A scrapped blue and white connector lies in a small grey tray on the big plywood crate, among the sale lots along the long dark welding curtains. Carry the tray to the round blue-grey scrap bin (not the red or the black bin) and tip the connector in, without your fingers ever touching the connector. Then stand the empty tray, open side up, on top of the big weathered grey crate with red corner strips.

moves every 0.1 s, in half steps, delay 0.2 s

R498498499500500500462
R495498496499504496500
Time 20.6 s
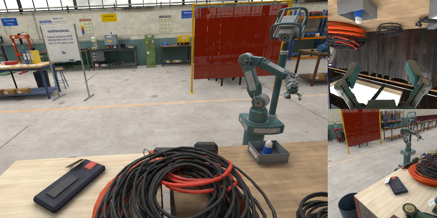C523 R706619556465546418593508465070

R488500492497510489500
R480500485497518482500
R475502479495522477500
R474502477494524475500
R472502476494526473500
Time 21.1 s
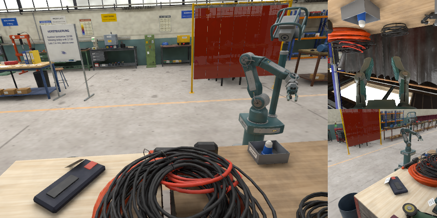C523 R703620553462549422589495454031

R472504476496526473500
R472504476496526473500
R472502476494526473500
R472502476494526473500
R472504476494526473500
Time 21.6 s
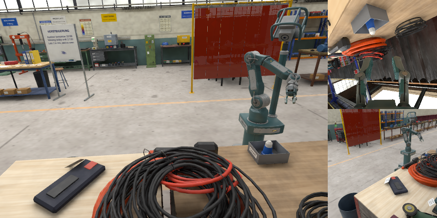C523 R695622546457556429570472434032

R474506477494526473500
R474504477496526473500
R474504477496526475500
R474506477494524475500
R474506477494524473500
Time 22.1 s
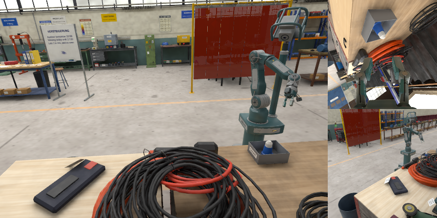C523 R688624539455564438542454422032

R474506477494526473500
R474506477494526473500
R474508477496526473500
R475506475496526475500
R475508475494526475500
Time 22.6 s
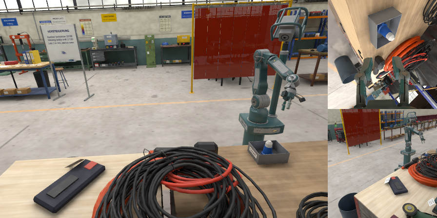C523 R681626532459573445508443418032

R475508475494526473500
R476510477494526473500
R476510477494524473500
R477510475494524473500
R478510476494526473500
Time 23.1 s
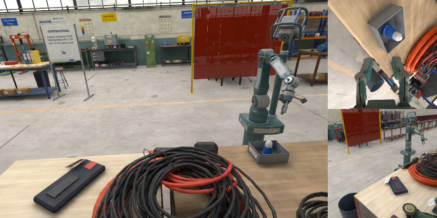C523 R675630525465580451474441423032

R478512476496526475500
R478514476496526475500
R478514476494526473500
R480514477494526473500
R483516475494524473500
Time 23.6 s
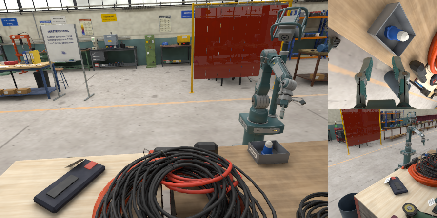C523 R670634518474585455441449437032

R483516475494524473500
R482516477494526473500
R485518476494526475500
R487520477496526475500
R488520479494526473500
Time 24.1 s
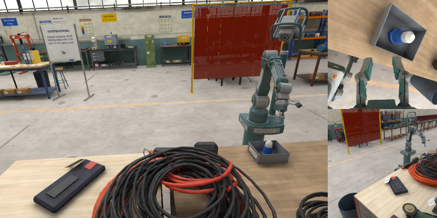C523 R665639511486588455417464457032

R488522479494526473500
R490524478494524473500
R492524479494524473500
R496526482494526475500
R496524486495522477500
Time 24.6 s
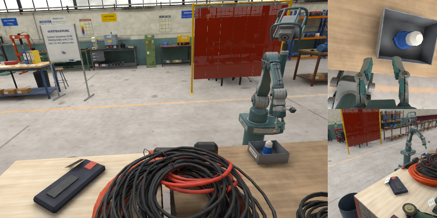C523 R663646504497588453403487481032

R499516489497516482500
R500508494497510489500
hold
hold
R499498502500500500500
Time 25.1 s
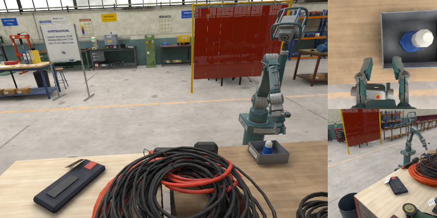C523 R663651501503587451400500494032

hold
R500502500
R501520492
R502542480
R504560470
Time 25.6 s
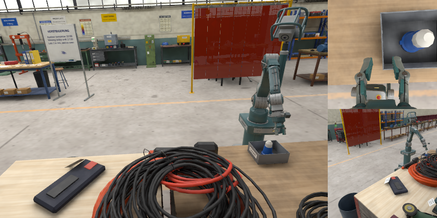C523 R663653500503587451400500494032

R505566466
R504558470
R501544477
R499532483
R500524487
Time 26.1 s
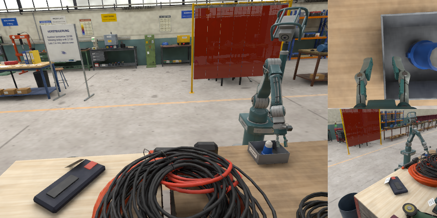C523 R664670492503587451400500494032

R500510494
hold
R499496502
hold
hold
hold
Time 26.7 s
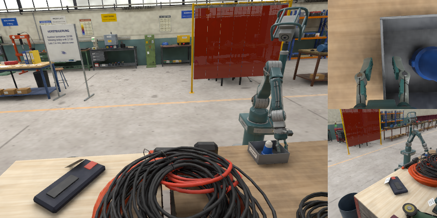C523 R664673490503587451400500494032

R499494502
R499494504
hold
hold
R499496502500500500468
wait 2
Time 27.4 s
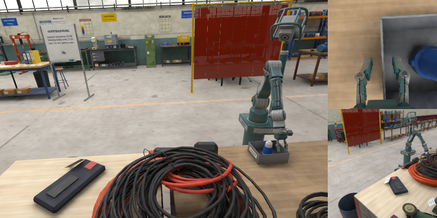C523 R664673490503587451400500494031

hold
hold
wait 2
R499488502
R499472502
R501450504500504500500
